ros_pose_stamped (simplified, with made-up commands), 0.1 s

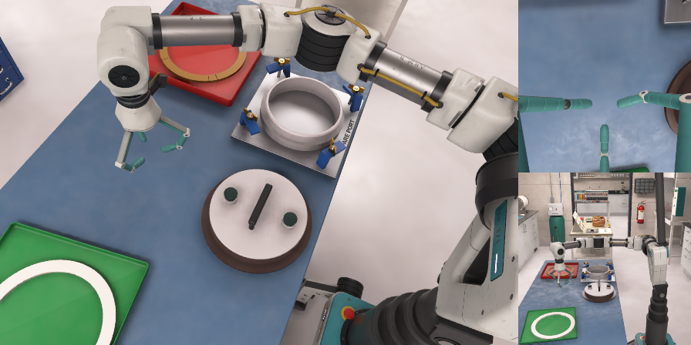R 710 -59 46, -1 -3 -100, -84 55 -1, 47, tips 0 -30 168, 26 15 168, -26 15 168. Base. Camera 374 324 794, 11 -51 -85, -92 -38 10
pose: {position: {x: 0.7099, y: -0.0592, z: 0.0457}, orientation: {x: 0.476, y: -0.879, z: 0.012, w: 0.012}}
gripper: {position: 0.0470}
thumb: {thumb_x: 0.0000, thumb_y: -0.0300, thumb_z: 0.1678}
index: {index_x: 0.0256, index_y: 0.0148, index_z: 0.1678}
middle: {middle_x: -0.0262, middle_y: 0.0150, middle_z: 0.1675}
base: {forward: 0.0000, left: 0.0000, turn_left: 0.000}

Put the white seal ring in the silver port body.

pose: {position: {x: 0.7110, y: 0.0121, z: 0.0474}, orientation: {x: 0.177, y: -0.984, z: 0.018, w: 0.006}}
gripper: {position: 0.0468}
thumb: {thumb_x: 0.0000, thumb_y: -0.0303, thumb_z: 0.1680}
index: {index_x: 0.0260, index_y: 0.0149, index_z: 0.1680}
middle: {middle_x: -0.0263, middle_y: 0.0150, middle_z: 0.1675}
